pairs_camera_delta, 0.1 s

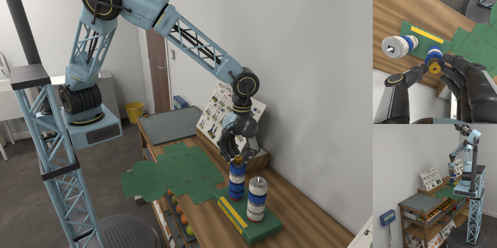R 190 116 856, 4 89 45, -70 -30 65, 31, tips 0 -29 176, 30 25 178, 0 26 178, -30 26 178. Base. Camera 740, -5 -89 -45

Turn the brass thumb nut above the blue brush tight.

position x=+0 y=+1 z=-1 rotation rx=+0.2 ry=+4.0 rz=+2.1 grip=-21 thumb thumb_x=+0 thumb_y=+6 thumb_z=+0 index index_x=+0 index_y=-5 index_z=+0 middle middle_x=+0 middle_y=-6 middle_z=+0 ring ring_x=+0 ring_y=-6 ring_z=+0 | base forward=+0 left=+0 turn_left=+0.0
